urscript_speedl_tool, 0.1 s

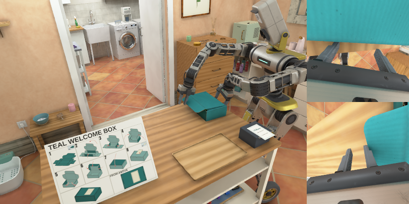R 151 718 1234, -30 95 -9, 91 31 27, 30. L 420 752 1276, -24 95 21, -27 -27 92, 90. Base. Camera 800, -3 49 87, 100 6 0

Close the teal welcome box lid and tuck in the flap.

speedl(in_tool([0.001, 0.063, 0.044, -0.09, -0.01, 0.00]), a=5) # right
rq_move(186) # right
speedl(in_tool([0.000, 0.000, 0.000, 0.00, 0.00, 0.00]), a=5) # left
rq_move(47) # left
set_base([0.000, 0.000, 0.00])
